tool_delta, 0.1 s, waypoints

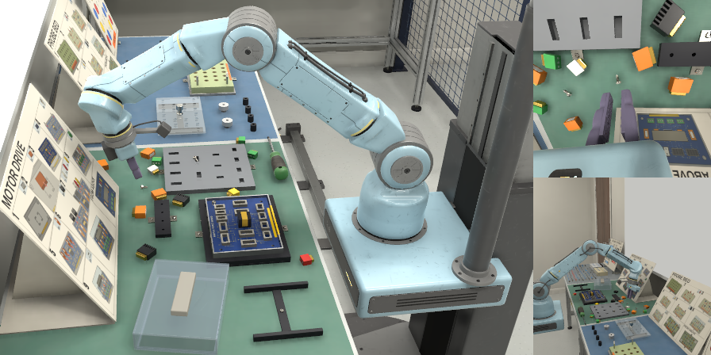R -256 801 1245, 26 96 9, 34 0 -94, 14. Base. Camera 852, 2 54 84, 100 -4 0

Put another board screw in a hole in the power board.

R498501518500499501500
